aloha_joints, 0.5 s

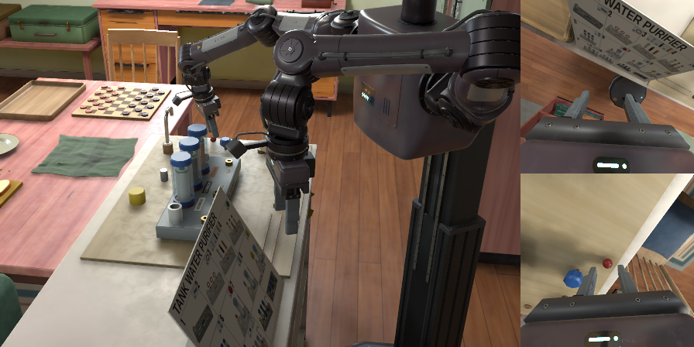R joints 78 70 -124 37 -68 27 62, 295 -713 49, -20 1 -98, 0 -100 -1, 38. L joints 142 43 -133 106 -77 33 -47, 468 253 339, 0 0 -100, -17 -99 0, 66. Torso joints 840. Base. Camera 844 1073 922, -33 -81 -49, -93 37 0
[2.478, 0.759, -2.319, 1.850, -1.351, 0.576, -0.826, 0.60, 1.363, 1.227, -2.160, 0.649, -1.183, 0.467, 1.086, 0.35, 0.840, 0.000, 0.000, 0.000]

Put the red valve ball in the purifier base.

[2.479, 0.759, -2.319, 1.851, -1.351, 0.576, -0.826, 0.60, 1.271, 1.181, -2.152, 0.593, -1.121, 0.524, 1.116, 0.35, 0.840, 0.000, 0.000, 0.000]
